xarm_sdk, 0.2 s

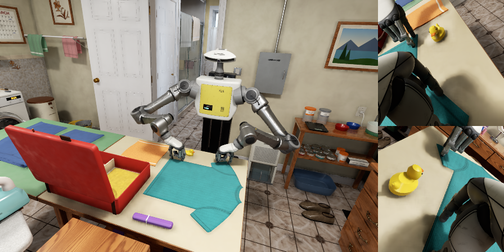R 499 -131 839, 0 2 -100, 1 100 2, 31, tips 13 18 134, 16 83 135, 6 47 80, -11 44 72. L 429 139 838, -8 -3 -100, -16 99 -2, 30, tips 13 -19 134, 16 -83 136, 7 -47 80, -11 -44 72. Base. Camera 1452 225 1497, -88 -27 -40, -31 95 4
right.set_servo_cartesian([499.3, -131.2, 839.1, 178.8, 0.0, 179.7])
right.set_gripper_position(254)
right.move_thumb(13.2, 18.1, 134.2)
right.move_index(16.0, 83.2, 135.3)
right.move_middle(6.4, 47.3, 80.5)
right.move_ring(-11.1, 43.5, 71.6)
left.set_servo_cartesian([429.3, 138.7, 838.3, -179.0, -4.9, -170.6])
left.set_gripper_position(244)
left.move_thumb(13.4, -18.8, 134.1)
left.move_index(16.4, -82.6, 135.5)
left.move_middle(6.6, -46.9, 80.3)
left.move_ring(-11.1, -43.6, 71.6)
base.move(0.0, 0.0, 0.0)

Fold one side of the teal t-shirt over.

right.set_servo_cartesian([499.0, -131.2, 837.1, 178.8, 0.0, 179.6])
right.set_gripper_position(255)
right.move_thumb(13.1, 17.9, 133.7)
right.move_index(16.6, 84.2, 135.5)
right.move_middle(6.3, 47.4, 80.6)
right.move_ring(-11.2, 43.5, 71.7)
left.set_servo_cartesian([429.2, 138.3, 836.0, -179.0, -4.9, -170.6])
left.set_gripper_position(245)
left.move_thumb(13.2, -18.8, 134.1)
left.move_index(16.3, -82.8, 135.5)
left.move_middle(6.6, -47.0, 80.7)
left.move_ring(-11.2, -43.6, 71.7)
base.move(0.1, 0.0, 0.0)
